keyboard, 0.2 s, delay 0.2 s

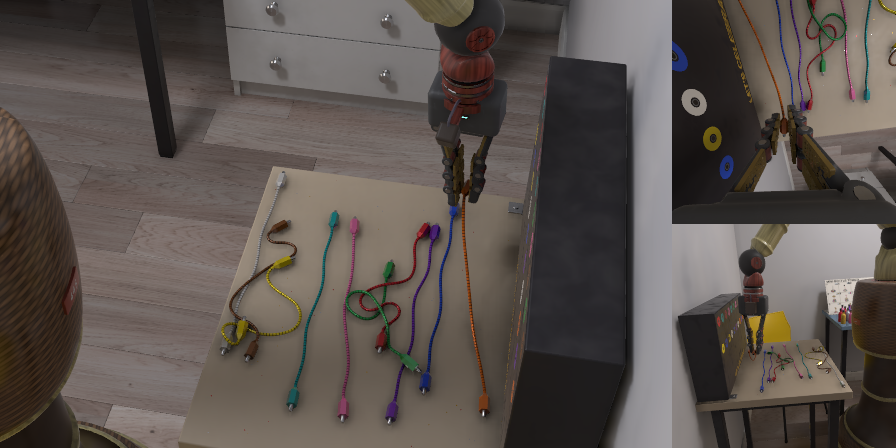R 169 989 998, 7 100 0, -94 6 34, 12. Camera 1878, -1 73 69, 100 1 0

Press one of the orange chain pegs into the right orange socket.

> a11 r32 s37 e8 x12
